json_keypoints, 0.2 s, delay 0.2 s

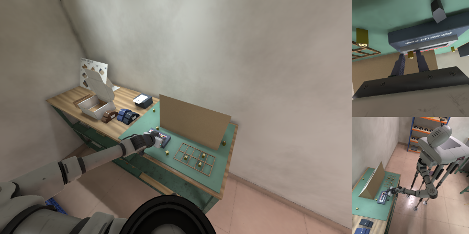R 711 9 889, 60 -45 -66, 61 80 0, 30. Base. Head -9 43. Camera 252 -12 1479, 72 -11 -68, -15 -99 0
{"arm": {"points": [639.3, 63.2, 968.3, 695.6, -11.2, 888.8, 725.8, 28.6, 888.7]}, "base": [0.0, 0.0, 0.000], "head": [-0.150, 0.749]}

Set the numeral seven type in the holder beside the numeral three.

{"arm": {"points": [639.2, 62.2, 987.3, 696.4, -11.0, 907.8, 724.8, 26.4, 907.7]}, "base": [-0.1, -0.1, 0.000]}
